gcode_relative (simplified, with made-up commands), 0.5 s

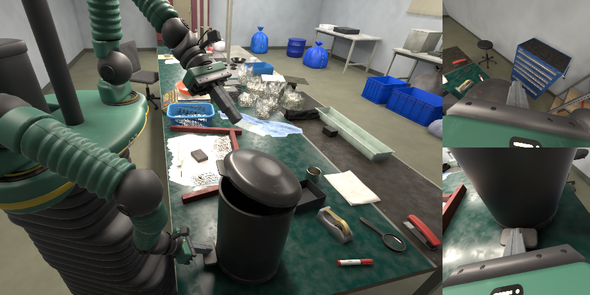R 442 -19 54, 63 47 -63, 60 -80 0, 0. L 505 -16 596, 69 -42 -59, -52 -85 0, 0. Camera 573 -530 853, -16 82 -55, 98 21 4

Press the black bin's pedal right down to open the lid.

T1 G91 G1 X-0.5 Y-0.2 Z-13.0
T2 G91 G1 X0.5 Y0.1 Z-0.4
